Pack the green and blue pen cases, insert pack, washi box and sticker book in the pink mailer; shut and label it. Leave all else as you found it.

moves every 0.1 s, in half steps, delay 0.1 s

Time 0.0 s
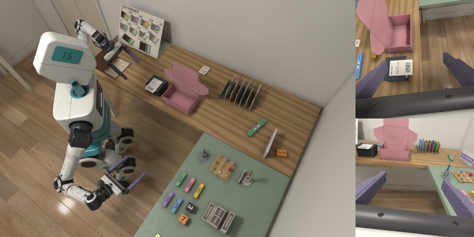C558 R424804361564523573575503434128e321820344 L413774503558576472452505412128e330747577

hold
R500496500 L500496500
R500482500e500482500 L500482500e500482500
R500466500e500464500 L500466500e500466500
R500456500e500456500 L500456500e500456500
R500450500e501456496 L500448500e499450498
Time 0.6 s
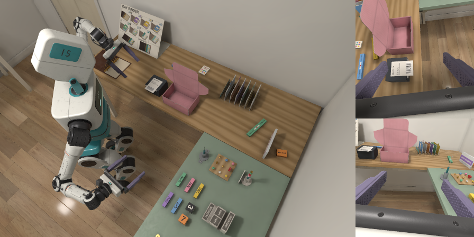C558 R423798361564523573575503434128e321816344 L413769503558576473452505412128e330743577

R500450500e501458496 L500450500e499452498
R500460500e500460500 L500460500e500460500
R500462500e501460502 L500462500e500460500
R500460500e501460502 L500460500e500460500
R500462500e499460503 L500464500e500462500
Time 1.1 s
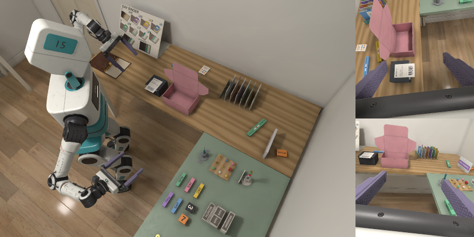C558 R424785361564523573575503434128e321804343 L413756503558576472452505412128e330730577

R500474500e498464507 L500474500e503472503
R500490500 L500488500
R500498500
hold
hold
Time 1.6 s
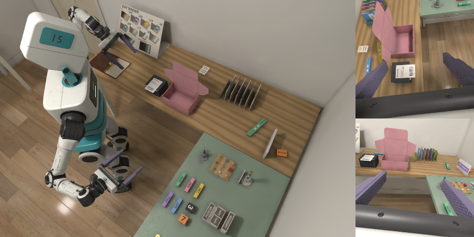C558 R423781361564523573575503434128e321797344 L413752503558576472452505412128e330725577

hold
hold
L500498500500502500500
L503496501499506503500
L506494505497510505500e493492498
L509492508497514505500e487484493
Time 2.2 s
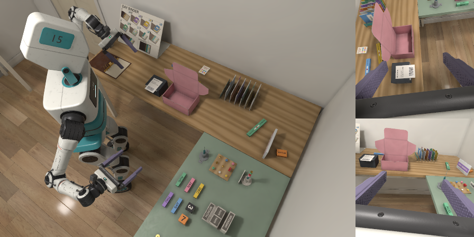C558 R423781361564523573575503434128e321797344 L414751503556577470449504414128e330725577

L512486513497518503500e488490495
L516480518494520502500e484492497
L520474525491520499500e481488493
L525472532490518495500e481490493
L528470537489514491500e481492493
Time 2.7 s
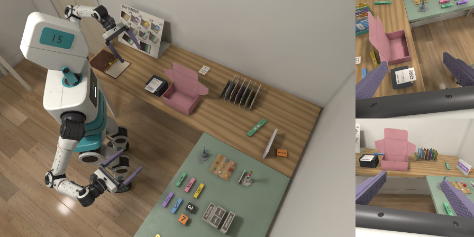C558 R423781361564523573575503434128e321797344 L418746508549575456435498424128e327722576

L528468542490512488500e479492494
L524472543491508486500e482498495
L520478536492504488500e484500497
L515484527495502491500e488496495
L507490517498502494500e492496496
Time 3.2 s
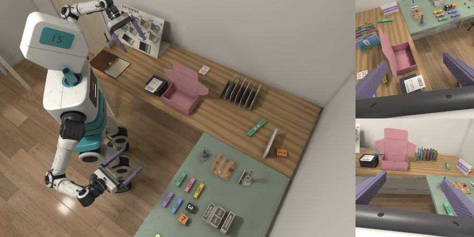C558 R423781361564523573575502434128e321797344 L425739519552565445428499431128e322721575

hold
L500500500
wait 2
B501500499
B508500494
B519500485
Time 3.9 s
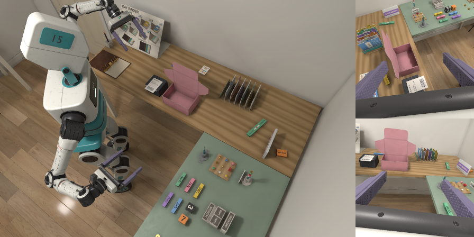C558 R423781361564523573575503434128e321797344 L425738520553564444427500431128e321720574

B531499476
B541499468
L504502499 B550498462
R500500500 B557498456
B561497453
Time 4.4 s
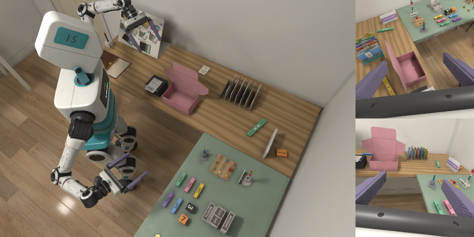C558 R433781355571523567568502427128e329797348 L451738513547564439421500439128e353720577

L503500497 B563497451
B563497451
B561497452
B556498455
R499500498 B550498461
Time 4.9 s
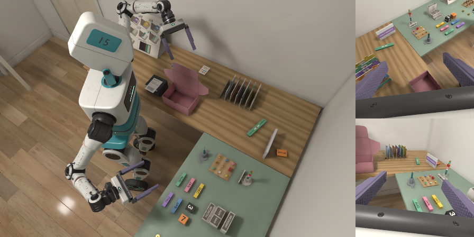C558 R450781340582523552553503415128e347797353 L497738492535564432411500455128e413720574

L496498501 B541499467
B531499475
B521499484
R499498503 L497498503 B510500493
B501500502
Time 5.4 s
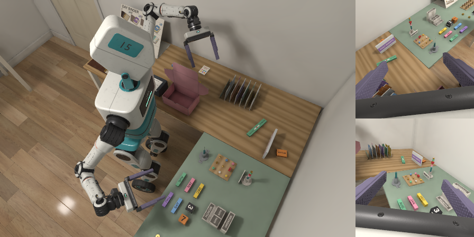C558 R459781330587523543543503410128e358797354 L523738475526564428406500465128e448720566

B499500512
B500500522
L502502499 B500500531
L501502502 B500500540
R501500502 B501500548
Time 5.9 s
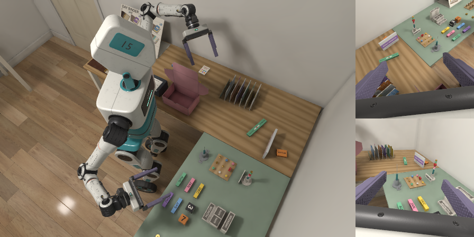C558 R465781333585523548548503413128e363797351 L521738482531564430409500459128e441720568

B501500556
L500500500500498500500 B500500562
B500500568
B500500572
B500500576
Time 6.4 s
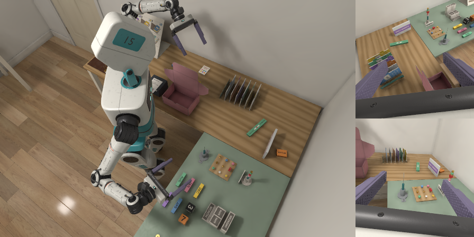C558 R487781348572523565567503426128e383797343 L508738505546564439420500440128e410720571

B500500578
B500500578
B500500578
R500500500500500500500 B500500577
B500500574
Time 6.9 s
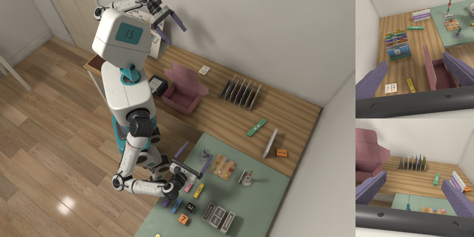C558 R511781374549523584586503449128e413797339 L483738531563564455442500419128e371720565

B500500570
B500500565
B500500558
B500500551
B500500544
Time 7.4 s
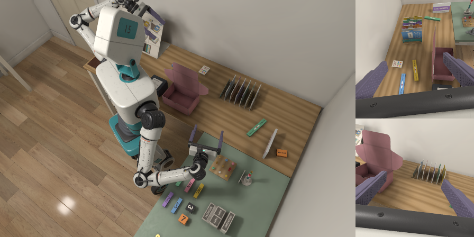C558 R524781402526523594596503473128e439797342 L456738546572564473465500406128e339720550

R499500498 B500500535
L502500499 B500500526
R501500497 B500500517
R501500497
L502500499
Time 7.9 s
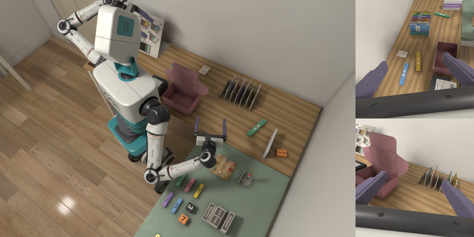C558 R527781416514523596599503485128e450797346 L443738551575564482477500403128e325720540

hold
hold
L500500500500502500500
hold
hold
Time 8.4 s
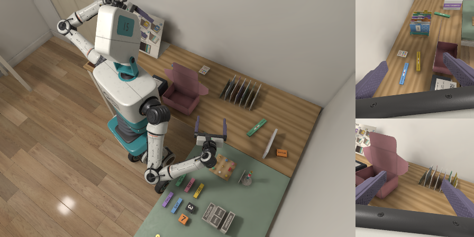C558 R527781416514523596599503485128e450797346 L443738551575564482476500403128e326720541

hold
R520512496494502502491
R545524490488504502474
R569536485482504503500
R584546482478506505460
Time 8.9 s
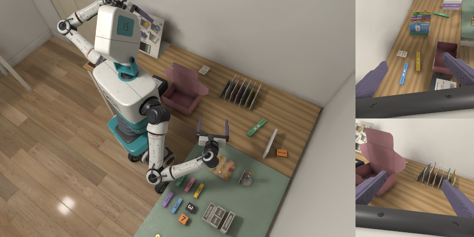C558 R532783415515528595599503484125e454796345 L443738551575564482476500403128e326720541

R594550479477510505480
R598550478476510503479
R598550478476510503500
R598550478476510503482
R598550478476510503500
